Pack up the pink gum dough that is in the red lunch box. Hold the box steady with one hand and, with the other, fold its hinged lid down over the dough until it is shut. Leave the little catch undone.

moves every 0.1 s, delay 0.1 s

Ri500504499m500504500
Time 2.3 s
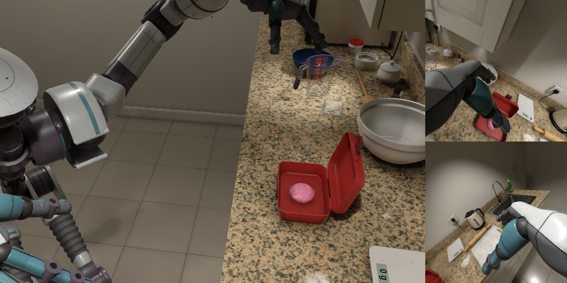C538 R454611338571560536541507409119t521486652i530630654m506630655e333662311 L554612494527564428411487456119t521513652i530370654m506370654e458637599

Ri502509497m500517496
Rm501517496
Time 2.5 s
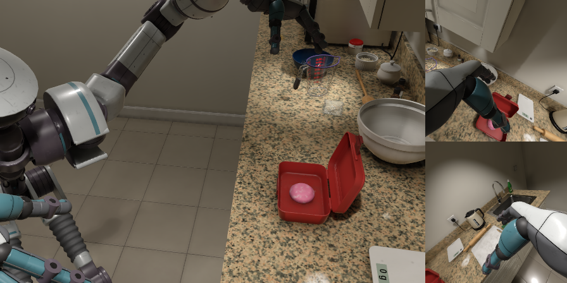C538 R454611338571560536541507409119t521486652i530631653m506633655e333662311 L554612494527564428411487455119t521513652i530370654m506370654e458637599

Ri501509496m501517494
Ri501512494m501517493
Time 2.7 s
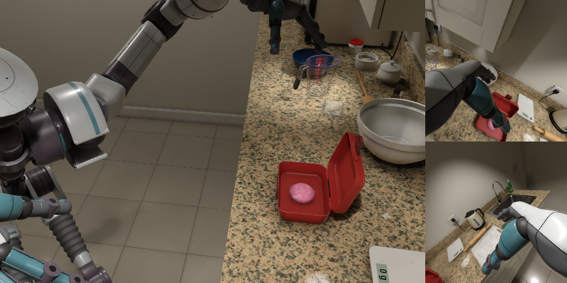C538 R454611338571560536541507409119t521486652i532637651m506646651e333662311 L554612494527564428411487455119t521513652i530370654m506370654e458637599

Rm500517492
Rm500516491
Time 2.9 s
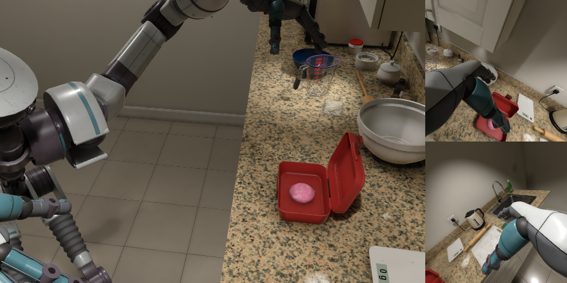C538 R454611338571560536541507409119t521486652i532644647m507657647e333662311 L554612494527564428411487455119t521513652i530370654m506370654e458637599

Rm500515491
Rm500511493
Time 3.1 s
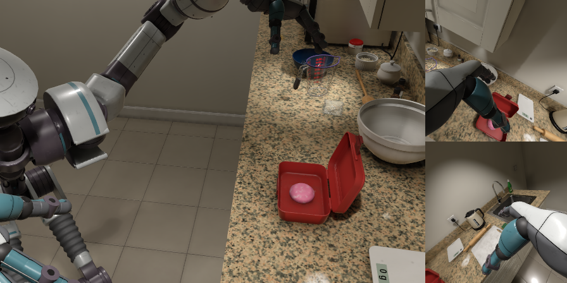C538 R454611338571560536541507409119t521486652i532648645m507666641e333662311 L554612494527564428411487455119t521513652i530370654m506370654e458637599

Rm500508495
Rm500506497
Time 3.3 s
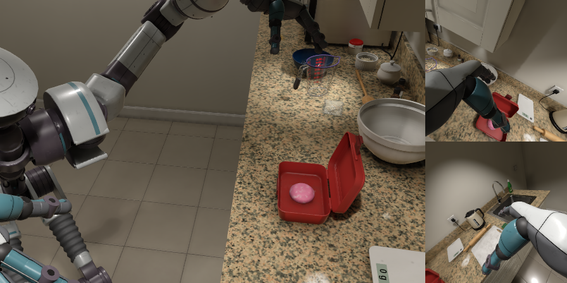C538 R454611338571560536541507409119t522486652i532648645m507674637e333662311 L554612494527564428411487455119t521513652i530370654m506370654e458637599

Rm500505497
Rm500505497
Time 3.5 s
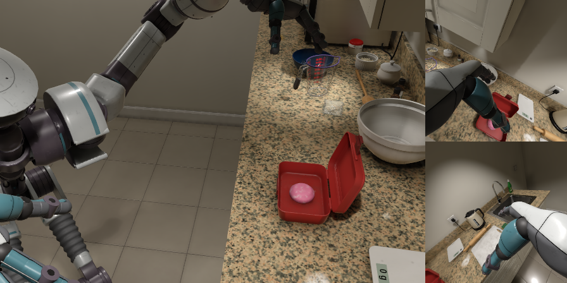C538 R454611338571560536541507409119t522486652i532648645m507678635e333662311 L554612494527564428411487455119t521513652i530370654m506370654e458637599

Rm500505497
R505504505m500504497 L501501500t500497501i500503501m500504500
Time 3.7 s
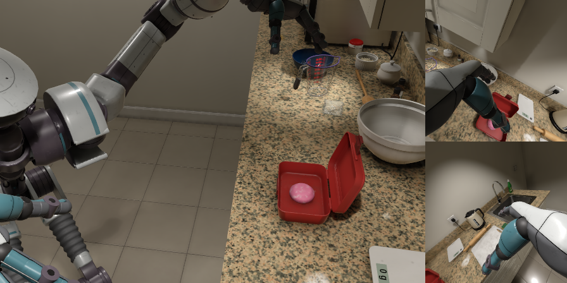C538 R454611338571560536541507409119t522486652i532648645m507681633e333662311 L554612494527564428411487455119t521513652i530370654m506370654e458637599

R512511513m500504496 L503502499500501501500t500493501i500507501m500507500
R520520522500501499500m500505496 L506504498500503501500t500490501i500510501m500510500
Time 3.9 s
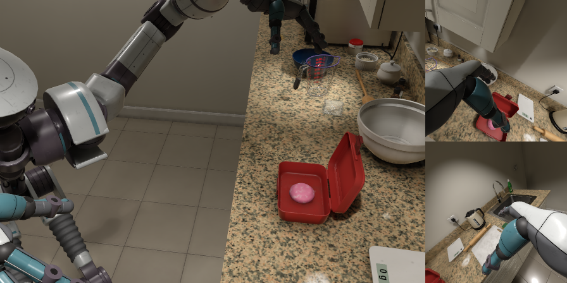C538 R455612339571560537541507409119t522486652i532648645m507684631e334663311 L554612494527564428411487456119t521512652i530372654m506372654e458637599

R527527529501501499500m500504497 L509506497499504502500t500489500i500510500m500511500
R531530532501501498500m500503498 L510508496499504502500t500490500i500510500m500511500
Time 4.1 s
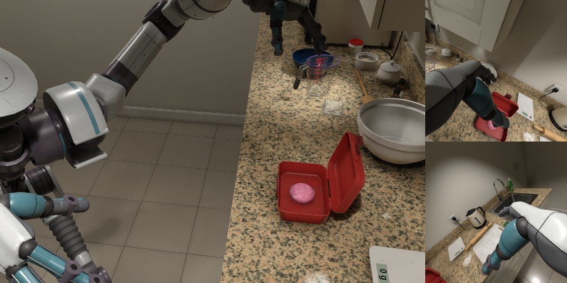C538 R460617344572559536540507409119t522486652i532648645m507688627e337664311 L555613493525564427410487458105t522505653i530380655m506378654e459638599

R532531534m500501499 L512509496499505502500t500490500i500510500m500511500
R531531533501500498500 L513510495499506502500t500489500i500511500m500511500
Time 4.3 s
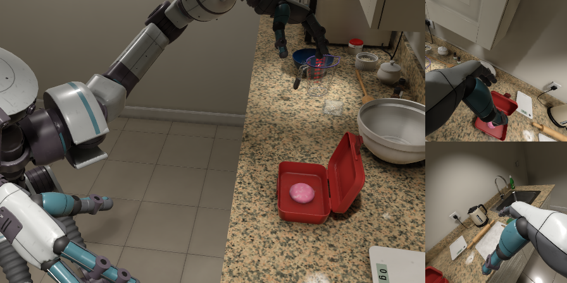C538 R467623351573558536540507408119t522486652i532648645m507689627e342667311 L557615492521564426409485461092t522499653i530386655m506385654e461639598

R531531533501499497500 L514511494499507503500t500488500i500510500m500511500
R531532533 L515512494499507503500t500496500i500501500m500501500
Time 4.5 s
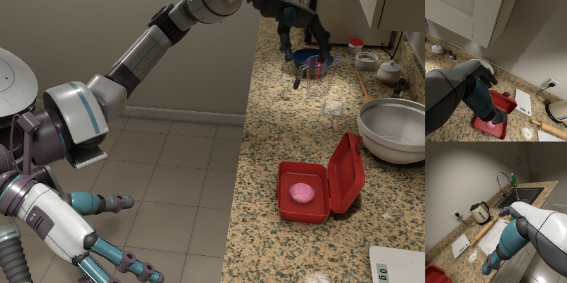C538 R473630358574557536540507409119t522486652i532648645m507689626e348669312 L560617491516564425408483465079t522492653i530393655m506392654e463641598

R531532533501498498500 L516513493499507503500t500486500i500507500m500504500
R531531532501498497500 L515514493498506503500t499500500i500502500
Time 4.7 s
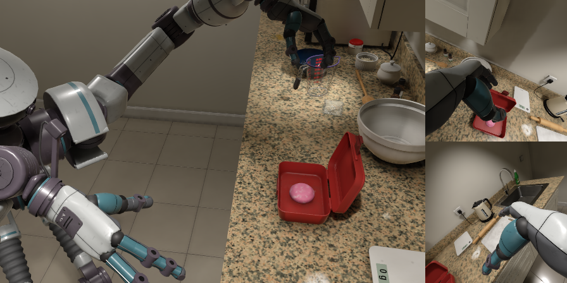C538 R480636365574556537541507409119t522486652i532648645m507689626e354673314 L563619490511563423406480471073t522488653i530395655m506395654e467643597

R532532532501498497500 L515514493498506503500t500498500i500504500m500505500
R531531532500497497500 L514514494499507502500t500495500i500504500
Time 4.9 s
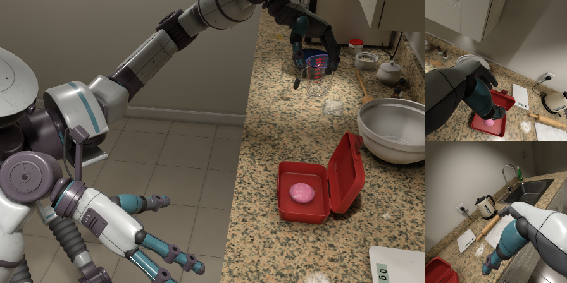C538 R487643372575554539542507410119t522486652i532648645m507689626e360677315 L566622488506563422406478475065t521484653i530398655m506397655e470645595

R531532532500496497500 L515514494499507502500t501483498i500510499m500505499
R532532532501496497500 L514514494499507503500t500501500i500500499m500501500
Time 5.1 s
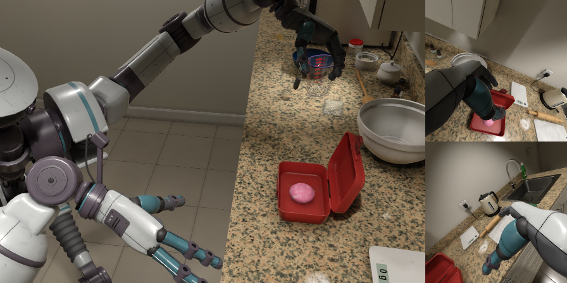C538 R494650379575552541544505411119t522486652i532648645m507689626e366681318 L569625487500562422405476481061t521481653i530401655m506399654e473646594

R532532531501496497500 L514515494498506503500i500497500m500499500
R532531531501495497500e525527516 L515516494498506503500
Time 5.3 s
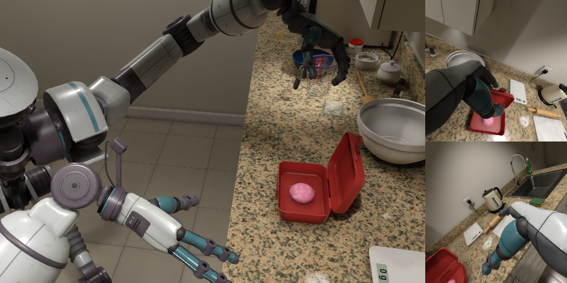C538 R500656386575551543547505412119t522486652i532648645m507689626e372686321 L572628485495561421405474486055t522477653i530403654m506401654e476648593

R531532531501494497500e524528517 L514515495499507503500m500499500
R532532531501493498500e519511512 L514515495499507502500
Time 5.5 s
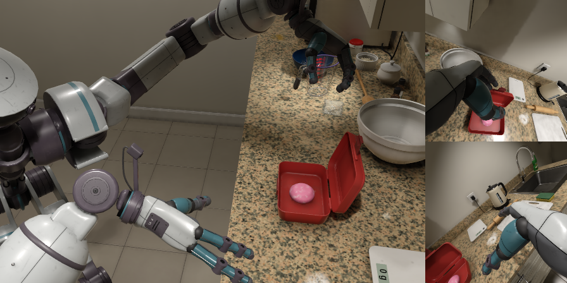C538 R507663393574549546551505414119t522486652i532648645m507689626e377691324 L575631484490560421405471490064t521484653i530400655m506399654e478650591

R532532530501493498500e516502509 L513516496499507502500
R532530529500492498500e517508512 L512515496498507503500
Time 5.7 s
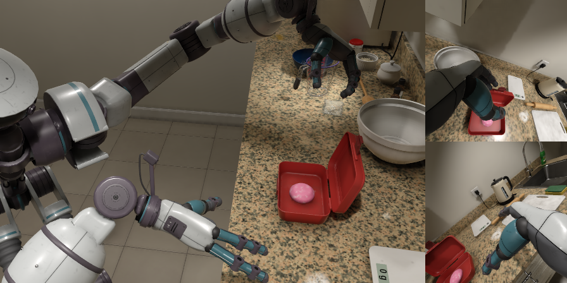C538 R514670400572548550555504417119t522486652i532648645m507689626e382695327 L577635483485559421405470496064t521484653i530400655m506399654e481652589

R532532529501492498500e519518516 L512515497498506503500
R533532530501491498500 L512515497499506502500
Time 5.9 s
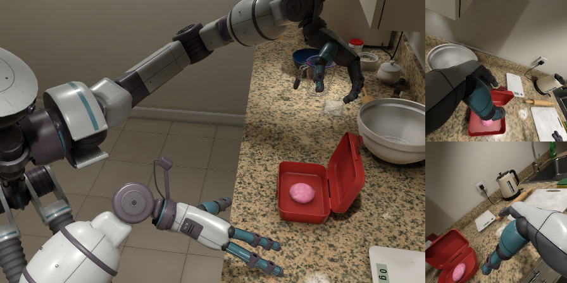C538 R521676407569547555560504420119t522486652i532648645m507689626e385696329 L579638482479558421405467501064t521484653i530400655m506399654e484653588

R533532529501491499500 L511515497499506502500
R533531529501490499500 L509512498499505502500
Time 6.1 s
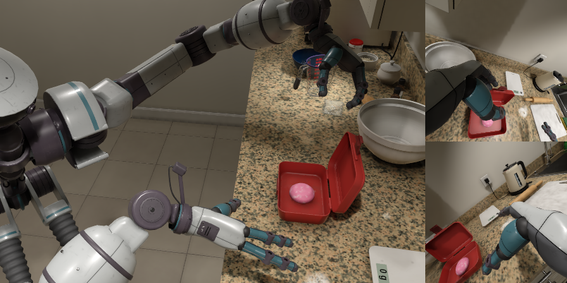C538 R528683413566546560566504425119t522486652i532648645m507689626e390699333 L582641482475557422406466506064t521484653i530400655m506399654e486654586

R532531529501489500500 L507510499499504502500
R529527526501490500500 L506507499499504501500
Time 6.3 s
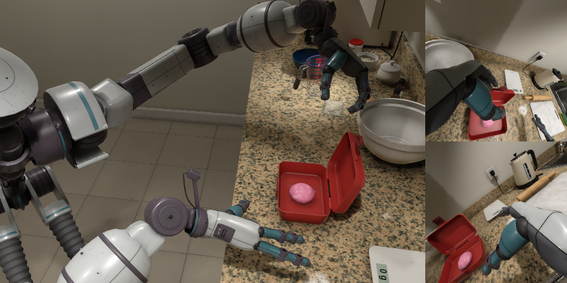C538 R535690420561546565571504430119t522486652i532648645m507689626e394703337 L584643481471556422407465510064t521484653i530400655m506399654e488655585

R524522520501492500500 L505505499500503501500
R515514512500494500500 L503504499500502501500
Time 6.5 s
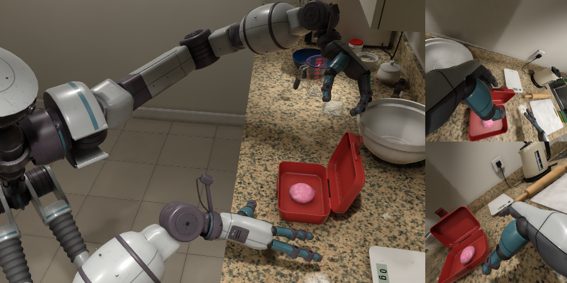C538 R540695426556545569576504435119t522486652i532648645m507689626e398704341 L585645481468555423408464513064t521484653i530400655m506399654e489656584

R506505504
hold
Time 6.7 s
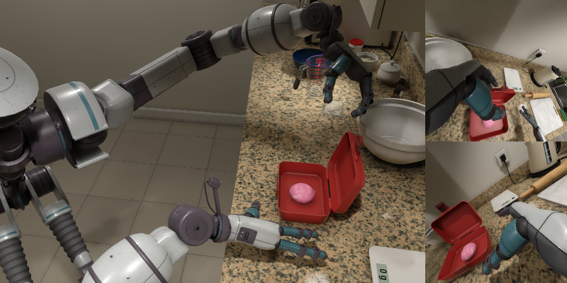C538 R543698428553546571579504439119t522486652i532648645m507689626e401705343 L585646481467555423408463514064t521484653i530400655m506399654e491657583

hold
hold
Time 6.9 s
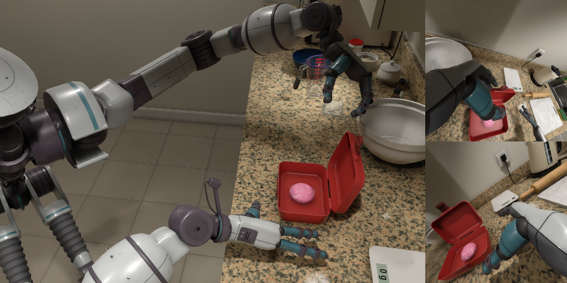C538 R543698428553546571579504439119t522486652i532648645m507689626e401704343 L585645481467555423408463514064t521484653i530400655m506399654e491657583

hold
hold
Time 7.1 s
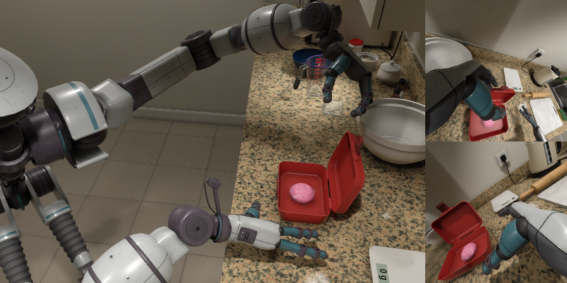C538 R543698428553546571579504439119t522486652i532648645m507689626e401705343 L585645481467555423408463514064t521484653i530400655m506399654e491657583

R500500499 L500500500
hold
hold
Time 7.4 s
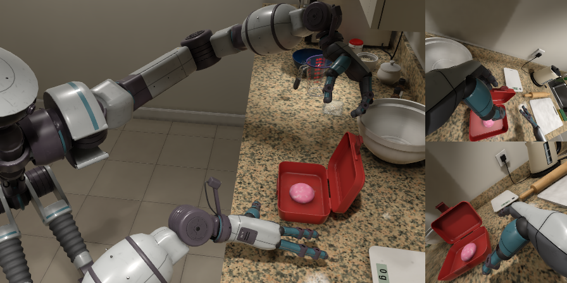C538 R543698428553546571579504438119t522486652i532648645m507689626e401705343 L585645481467555423408463514064t521484653i530400655m506399654e491657583

R501501500 L501501499
R504503504 L505506496
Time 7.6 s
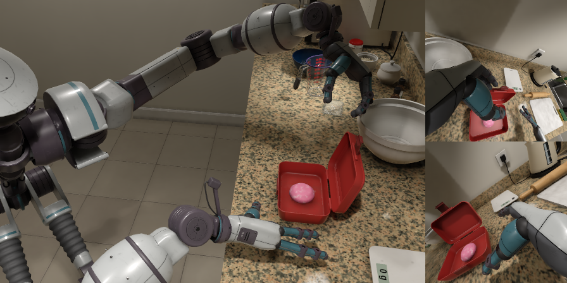C538 R543698428553546571579504438119t522486652i532648645m507689626e401705343 L585646481467555423408463514064t521484653i530400655m506399654e491657583

R508506510 L510512492
R514511517e514499512 L515519488
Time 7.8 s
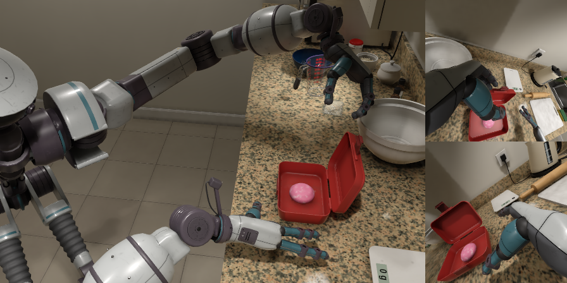C538 R544699429553545571579504438119t522486652i532648645m507689626e401705344 L586647480467555423408463514064t521484653i530400655m506399654e491657582

R519514521e518487511 L518523485500499500500
R520515522500501500500e520476510 L517526483
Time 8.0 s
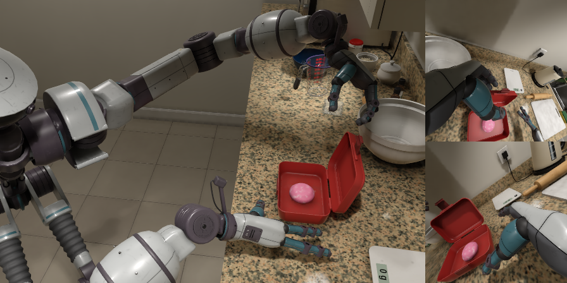C538 R547701433553546571579504439119t522486652i532648645m507689626e404705346 L590651477467555423408463514064t521484653i530400655m506399654e493657581

R518513521e519472509 L513526484
R515509518e517475509 L509525485
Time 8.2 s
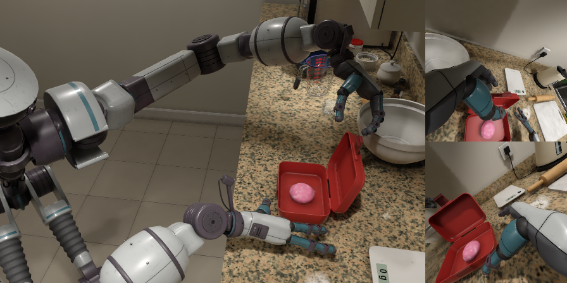C538 R552704438554545571579504438119t522486652i532648645m507689626e408700348 L593657474467555423408463513064t521484653i530400655m506399654e495658578

R512505514e514486510 L505524487
R511503511 L502523488
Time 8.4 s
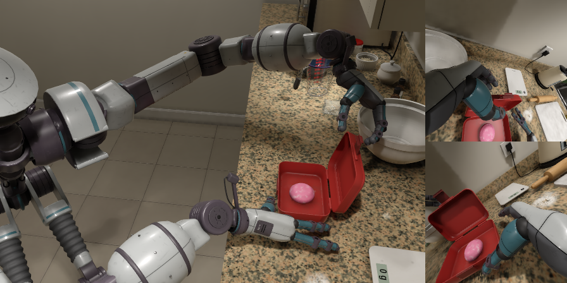C538 R555706441554545571578504438119t522486652i532648645m507689626e412695350 L595662470467555423408463513064t521484653i530400655m506399654e497659577

R509503510 L500521490
R507502508 L498516493
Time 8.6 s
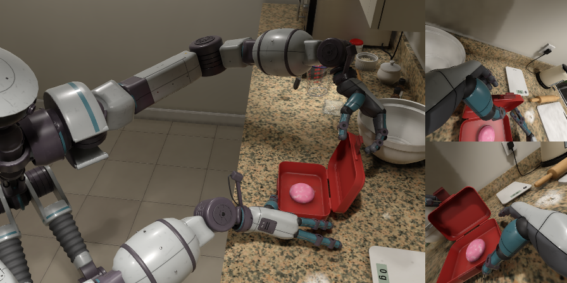C538 R557707443554545571578504438119t521486652i532648645m507689626e414694353 L595667468467555423408463513064t521484653i530400655m506399654e497659577

R505501506 L498511496
R503501503 L498505498
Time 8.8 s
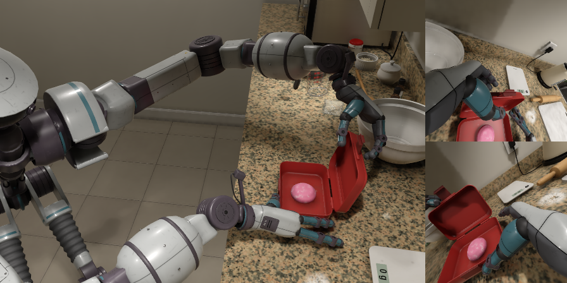C538 R558707445554545571579504438119t521486652i532648645m507689626e416694355 L595670467467555423408463513064t521484653i530400655m506399654e497659577

hold
R500500500
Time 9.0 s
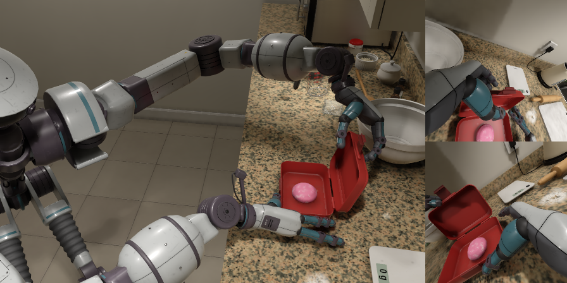C538 R559707446554545571578504438119t521486652i532648645m507689626e417694355 L595671466467555423408463513064t521484653i530400655m506399654e496659577

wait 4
R500500501
hold
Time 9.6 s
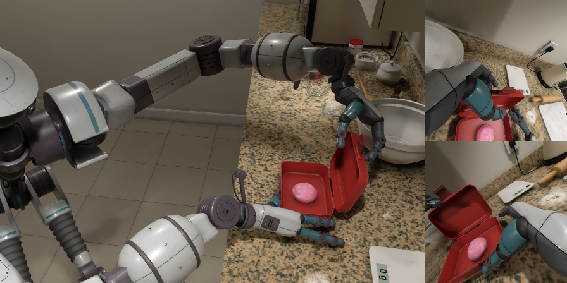C538 R559707446554545571578504438119t521486652i532648645m507689626e417694355 L595671466467555423408463513064t521484653i530400655m506399654e496659577

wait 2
Ri498497502
Ri499493503
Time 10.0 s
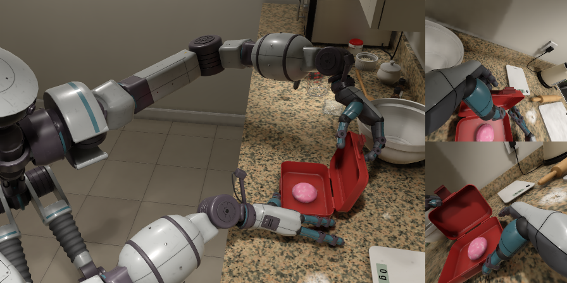C538 R559707446554545571578504438119t521486652i532648645m507689626e417694356 L595671466467555423408463513064t521484653i530400655m506399654e496659577

hold
Ri500493503
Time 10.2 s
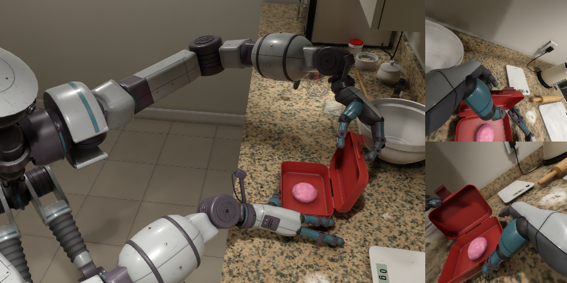C538 R559707446554545571578504438119t521486652i531644647m507689626e417694356 L595671466467555423408463513064t521484653i530400655m506399654e496659577

Ri500498501
hold
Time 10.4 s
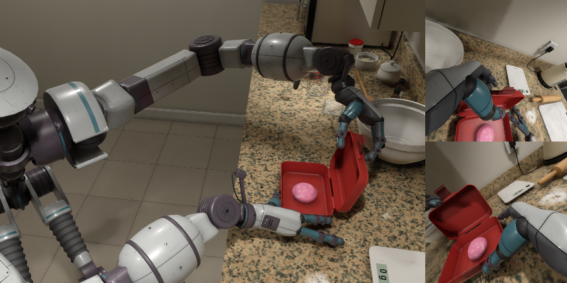C538 R559707446554545571578504438119t521486652i531636651m507689626e417694356 L595671466467555423408463513064t521484653i530400655m506399654e496659577

Ri500503499
Ri500501500
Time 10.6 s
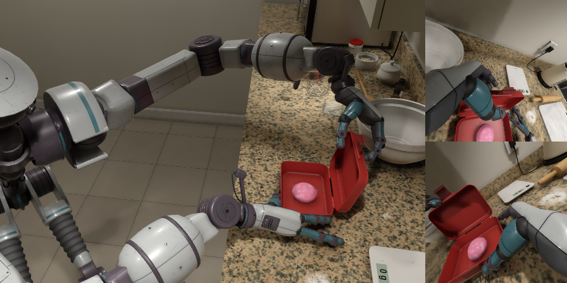C538 R559707446554545571578504438119t521486652i531635651m507689626e417694356 L595671466467555423408463513064t521484653i530400655m506399654e496659577

Ri500499500
Ri500498501
